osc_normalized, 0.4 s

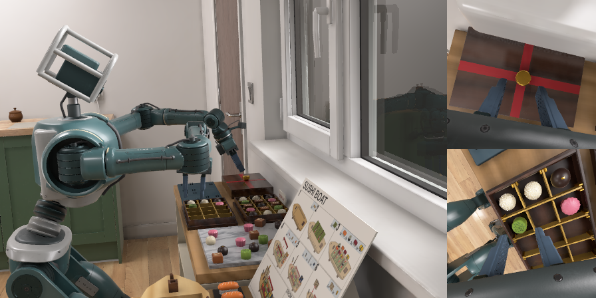R 377 56 70, -8 1 -100, 98 -18 -8, 42. L 576 333 89, 42 1 -91, 1 -100 0, 46. Base. Camera 249 -1777 544, 12 98 -18, 99 -13 -5

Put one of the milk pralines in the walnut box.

[0.362, -0.437, 0.091, -0.034, -0.074, -0.254, 0.24, 0.000, 0.000, 0.000, 0.000, 0.000, 0.000, 0.16, 0.000, 0.000, 0.000]
